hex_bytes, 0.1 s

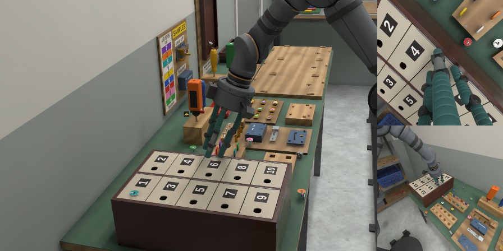R 27 592 1136, -37 93 -3, 37 17 91, 40. Base. Camera 755, -3 41 91, 100 6 0

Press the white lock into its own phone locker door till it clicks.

7479257C47B3810739B08800800800
